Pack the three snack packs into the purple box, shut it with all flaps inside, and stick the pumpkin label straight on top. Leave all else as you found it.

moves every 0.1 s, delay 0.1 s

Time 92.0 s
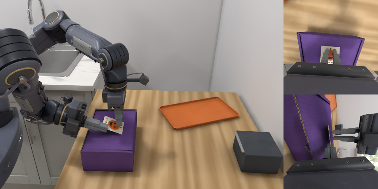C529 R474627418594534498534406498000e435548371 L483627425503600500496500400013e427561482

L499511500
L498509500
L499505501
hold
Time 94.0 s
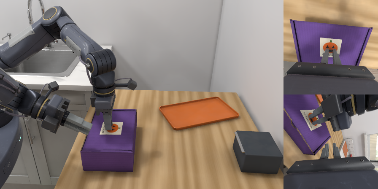C529 R464614399588546492542414470013e416534351 L474631425504600500497500400013e425558486

R494483471511508505500 L499504501
R495485474510507505500
R496488479507506504500
R498491487505504502500
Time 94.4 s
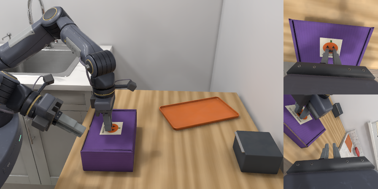C529 R462608388584554490544423454013e392525341 L474632425504600500497500400013e425558487

R499495494
hold
hold
hold
R499500501500500500540 L498494501500500500540
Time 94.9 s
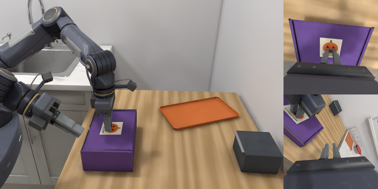C529 R462606385583555490544425450013e383523340 L474632425504600500497500400013e425558486

R499500501500500500540 L497484503500500499540
R498499500500500500540 L494474510499502494540
R498498500500500500540 L491471518499504489540
R498499501500500500540 L489475525498505485540e470476534
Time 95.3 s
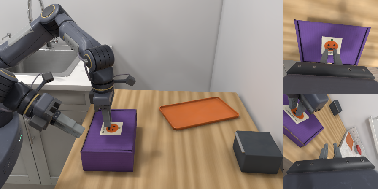C529 R462607385583555490544425450026e383523340 L473627427507600499496500400024e422555489

R499499501500500500540 L489480528498505483540
L489483529497505483527
L489484528498505483500
L489483528498506483500
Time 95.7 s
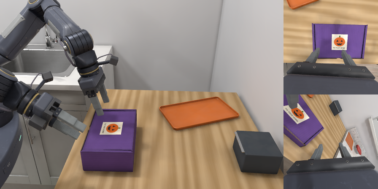C529 R462606386583555490544425450068e383523340 L468617439532595495488499401080e403542505

L489484526498506484500
R499500500 L491487521498504488500
L493491515499503491500
L496495507
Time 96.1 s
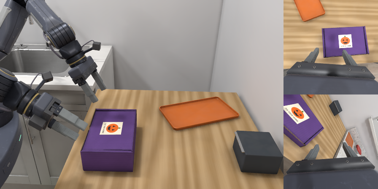C529 R462606386583555490544425450080e383523340 L464612448549587490481500402080e388536511

hold
hold
hold
L499499500
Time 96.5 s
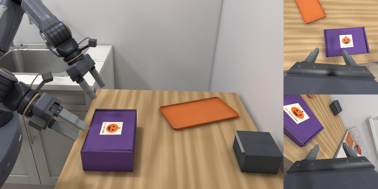C529 R462606386583555490544425450080e383523340 L464611450552585489479500402080e385535512

hold
R499500499 L499499501
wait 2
L499499500
hold
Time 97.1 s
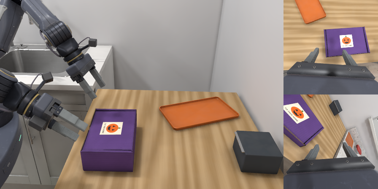C529 R462607385583555490544425450080e383523340 L464611450552585489479500402080e384535512

hold
hold
hold
hold
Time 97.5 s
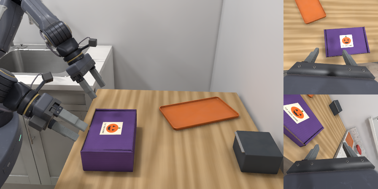C529 R462607385583555490544425450080e383523340 L464610450552585489479500402080e384535512

hold
hold
hold
hold
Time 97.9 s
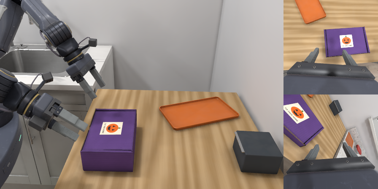C529 R462607385583555490544425450080e383523340 L464610450552585489479500402080e384535512

done
